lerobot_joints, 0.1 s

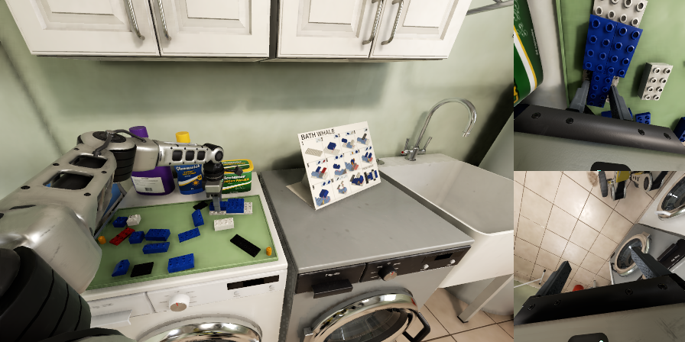R joints -10 107 31 134 -64 92 -129, 279 -292 1088, 0 0 -100, 0 100 0, 110. L joints 93 61 -116 62 103 -70 126, 481 500 882, 0 0 -100, -79 -61 0, 36. Torso joints 431. Base. Head 36 29. Camera 114 53 1332, 71 52 -48, 59 -81 0
{"right_j1.pos": -10.2, "right_j2.pos": 106.7, "right_j3.pos": 31.0, "right_j4.pos": 134.5, "right_j5.pos": -64.1, "right_j6.pos": 92.3, "right_j7.pos": -128.9, "right_grip.pos": 100, "left_j1.pos": 93.2, "left_j2.pos": 61.3, "left_j3.pos": -116.4, "left_j4.pos": 62.4, "left_j5.pos": 103.1, "left_j6.pos": -69.9, "left_j7.pos": 125.9, "left_grip.pos": 33, "t1.pos": 431.3, "forward.pos": 0.0, "left.pos": 0.0, "turn_left.pos": 0.0, "pan.pos": 36.0, "tilt.pos": 28.6}

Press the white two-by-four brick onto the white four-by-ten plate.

{"right_j1.pos": -10.2, "right_j2.pos": 106.7, "right_j3.pos": 31.0, "right_j4.pos": 134.5, "right_j5.pos": -64.1, "right_j6.pos": 92.3, "right_j7.pos": -128.9, "right_grip.pos": 100, "left_j1.pos": 93.2, "left_j2.pos": 61.2, "left_j3.pos": -116.4, "left_j4.pos": 62.3, "left_j5.pos": 103.1, "left_j6.pos": -69.9, "left_j7.pos": 125.9, "left_grip.pos": 33, "t1.pos": 431.3, "forward.pos": 0.0, "left.pos": 0.0, "turn_left.pos": 0.0, "pan.pos": 35.9, "tilt.pos": 28.6}
